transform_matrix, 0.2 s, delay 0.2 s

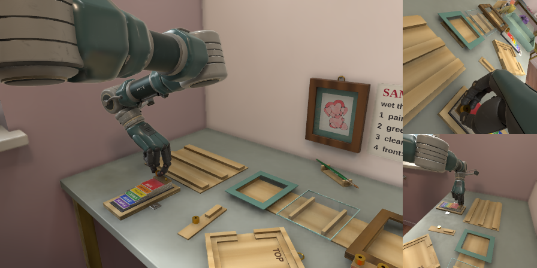R 486 -295 55, 0 1 -100, -68 -74 -1, 9, tips 15 34 124, 24 57 125, 7 59 125, -10 42 59, -22 40 53. Base. Camera -308 -279 449, 92 -17 -35, -19 -98 -4
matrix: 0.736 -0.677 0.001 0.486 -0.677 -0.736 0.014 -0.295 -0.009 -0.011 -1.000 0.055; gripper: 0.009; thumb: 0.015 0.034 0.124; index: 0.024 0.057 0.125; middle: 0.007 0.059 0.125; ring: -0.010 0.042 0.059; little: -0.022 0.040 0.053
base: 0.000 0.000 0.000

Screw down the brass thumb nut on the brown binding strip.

matrix: -0.056 -0.998 0.009 0.486 -0.998 0.057 0.023 -0.296 -0.024 -0.008 -1.000 0.055; gripper: 0.000; thumb: 0.016 0.040 0.123; index: 0.024 0.056 0.124; middle: 0.007 0.056 0.124; little: -0.021 0.040 0.053
